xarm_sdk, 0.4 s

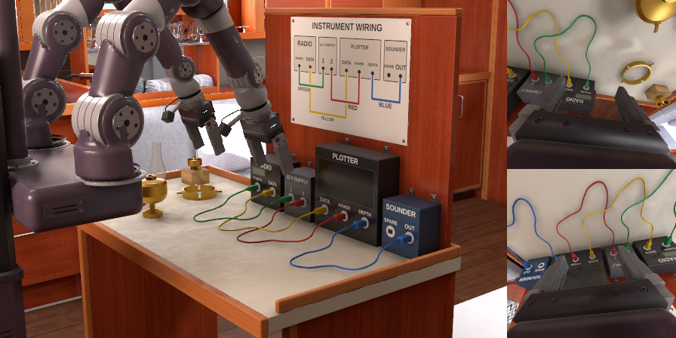R 504 -107 1024, 35 1 -94, -1 100 1, 92. L 499 171 1024, 35 0 -94, 0 100 0, 92. Base. Camera -490 -1437 1398, 56 80 -23, 82 -58 -1
right.set_servo_cartesian([503.6, -106.5, 1024.3, 179.4, 20.3, -179.7])
right.set_gripper_position(836)
left.set_servo_cartesian([499.3, 171.1, 1023.8, -179.9, 20.5, -179.9])
left.set_gripper_position(835)
base.move(0.0, 0.0, 0.0)

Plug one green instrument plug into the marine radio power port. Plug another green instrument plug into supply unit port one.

right.set_servo_cartesian([446.8, -167.1, 1056.8, 179.7, 19.8, -179.7])
left.set_servo_cartesian([444.0, 171.3, 1055.4, -180.0, 20.0, -179.9])
base.move(-0.1, 0.0, 0.0)
